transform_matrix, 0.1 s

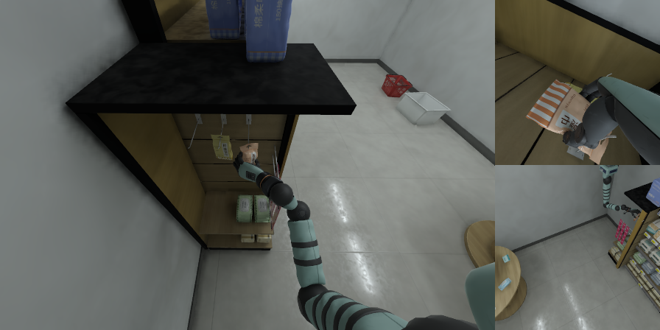R 200 -532 358, -1 -97 -25, 100 -1 0, 52, tips 15 11 125, 23 79 125, 5 77 125, -13 74 122, -34 74 109. Base. Head -90 52. Camera 200 -75 917, 0 -62 -79, -100 0 0
matrix: -0.001 1.000 -0.009 0.200 0.251 -0.008 -0.968 -0.532 -0.968 -0.003 -0.251 0.358; gripper: 0.052; thumb: 0.015 0.011 0.125; index: 0.023 0.079 0.125; middle: 0.005 0.077 0.125; ring: -0.013 0.074 0.122; little: -0.034 0.074 0.109
base: 0.000 0.000 0.000
head: -1.569 0.907

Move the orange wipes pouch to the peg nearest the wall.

matrix: -0.001 1.000 -0.009 0.199 0.318 -0.008 -0.948 -0.521 -0.948 -0.003 -0.318 0.361; gripper: 0.037; thumb: 0.015 0.017 0.125; index: 0.023 0.077 0.125; middle: 0.005 0.076 0.125; ring: -0.013 0.072 0.122; little: -0.034 0.073 0.109
head: -1.568 0.907
